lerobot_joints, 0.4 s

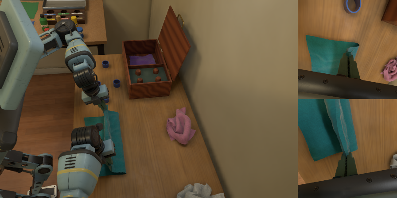R joints 128 42 -90 122 -103 88 -10, 494 -155 93, 32 0 -95, 95 0 32, 2. L joints 135 37 -97 120 80 -82 -7, 493 129 93, 31 -1 -95, 95 -2 31, 2. Torso joints 307. Base. Camera 507 -596 959, 18 64 -74, 98 -19 7
{"right_j1.pos": 128.5, "right_j2.pos": 42.0, "right_j3.pos": -90.1, "right_j4.pos": 122.1, "right_j5.pos": -103.3, "right_j6.pos": 87.5, "right_j7.pos": -9.6, "right_grip.pos": 2, "left_j1.pos": 135.0, "left_j2.pos": 37.4, "left_j3.pos": -97.4, "left_j4.pos": 120.5, "left_j5.pos": 79.8, "left_j6.pos": -82.4, "left_j7.pos": -6.8, "left_grip.pos": 2, "t1.pos": 307.3, "forward.pos": 0.0, "left.pos": 0.0, "turn_left.pos": 0.0}

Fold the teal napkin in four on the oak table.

{"right_j1.pos": 125.2, "right_j2.pos": 43.4, "right_j3.pos": -92.7, "right_j4.pos": 130.8, "right_j5.pos": -111.5, "right_j6.pos": 87.4, "right_j7.pos": -1.9, "right_grip.pos": 4, "left_j1.pos": 132.1, "left_j2.pos": 38.3, "left_j3.pos": -100.2, "left_j4.pos": 129.4, "left_j5.pos": 70.8, "left_j6.pos": -82.4, "left_j7.pos": 2.2, "left_grip.pos": 4, "t1.pos": 307.3, "forward.pos": 0.0, "left.pos": -0.1, "turn_left.pos": 0.0}
